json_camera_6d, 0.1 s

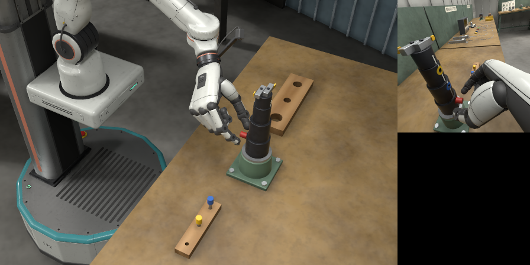R 110 -4 1317, 60 76 25, -51 60 -61, 24, tips 21 34 177, 22 99 178, 9 61 101, -14 57 90, -31 56 80. Base. Camera 1043, 0 -71 -70
{"arm": {"position": [0.110, -0.004, 1.317], "rotation": [0.616, -0.241, -0.750, -0.512, 0.600, -0.614], "gripper": 0.024, "thumb": [0.021, 0.034, 0.177], "index": [0.022, 0.099, 0.178], "middle": [0.009, 0.061, 0.101], "ring": [-0.014, 0.057, 0.090], "little": [-0.031, 0.056, 0.080]}, "base": [0.000, 0.000, 0.000]}

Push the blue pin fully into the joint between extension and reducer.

{"arm": {"position": [0.094, -0.010, 1.320], "rotation": [0.656, -0.233, -0.718, -0.489, 0.594, -0.639], "gripper": 0.033, "thumb": [0.022, 0.028, 0.177], "index": [0.021, 0.105, 0.178], "middle": [0.009, 0.061, 0.104], "ring": [-0.014, 0.058, 0.093], "little": [-0.030, 0.056, 0.082]}, "base": [0.000, 0.000, 0.000]}
